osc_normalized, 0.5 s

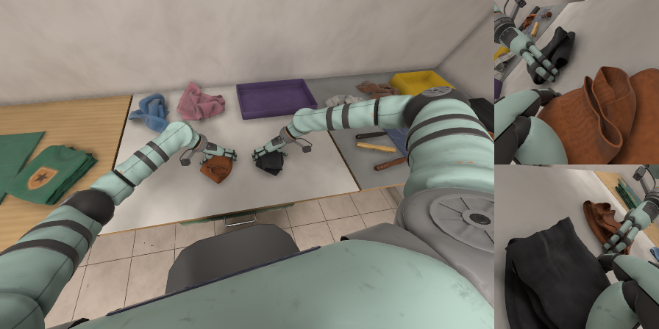R 436 -220 821, 0 0 -100, 9 100 0, 81, tips 13 -28 93, 17 106 94, 3 107 94. L 468 -11 821, 0 0 -100, 9 100 0, 81, tips 13 28 93, 17 -106 93, 3 -107 94. Base. Head -15 55. Camera 105 -20 1397, 48 -15 -86, -26 -97 2

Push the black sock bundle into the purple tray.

[0.001, 0.003, 0.033, 0.000, 0.000, 0.000, -1.00, 0.000, 0.078, 0.052, 0.000, -0.122, 0.071, 0.001, -0.117, 0.070, 0.000, -0.003, 0.035, 0.000, 0.000, 0.000, -1.00, 0.000, -0.074, 0.045, 0.000, 0.121, 0.075, 0.000, 0.108, 0.069, 0.000, 0.000, 0.000, 0.000, 0.000]
